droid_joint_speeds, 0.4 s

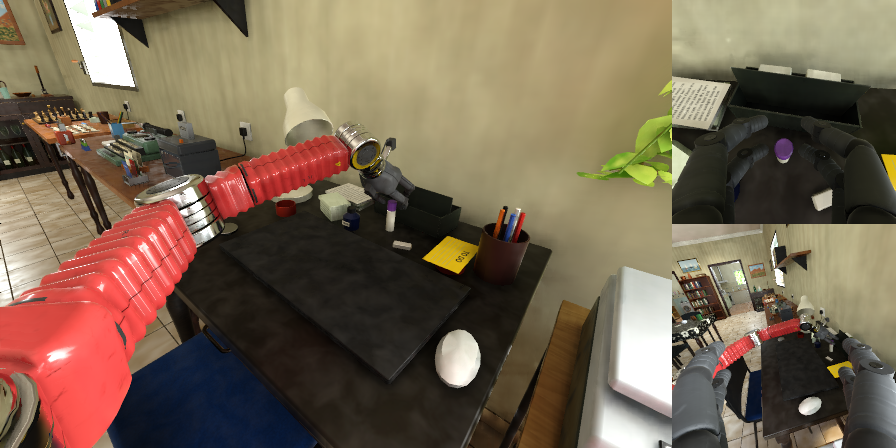R joints 95 39 -25 117 -71 65 -77, 445 -47 1184, 16 97 -17, 97 -19 -15, 126, tips 18 -74 147, 18 74 147, -18 74 147, -18 -74 147. L joints 100 53 -73 77 -117 60 -62, 802 421 863, 73 3 -68, 3 -100 0, 36, tips 18 26 147, 18 -26 147, -18 -26 147, -18 26 147. Torso joints 209. Camera 174 61 1156, 66 59 -47, 67 -75 0

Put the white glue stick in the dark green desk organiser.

[0.00, 0.00, 0.00, 0.00, 0.00, 0.00, 0.00, 0.00, 0.000, 0.000, 0.000, 0.000, 0.000, 0.000, 0.000, 0.000, 0.000, 0.000, 0.000, 0.000, 0.00, 0.00, 0.00, 0.00, 0.00, 0.00, 0.00, 0.84, 0.000, -0.023, -0.001, 0.000, 0.022, 0.000, 0.000, 0.022, 0.000, 0.000, -0.022, 0.000, 0.000]
